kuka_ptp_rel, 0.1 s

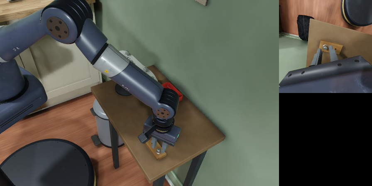R joints 70 69 55 0 56 -78, 261 -558 46, 0 -1 -100, -14 99 -1, 26. Torso joints 544. Camera -147 -753 752, 58 41 -71, 60 -80 3

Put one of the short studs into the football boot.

PTP_REL {A1 -0.06, A2 0.43, A3 -0.08, A4 0.00, A5 -0.34, A6 0.06}
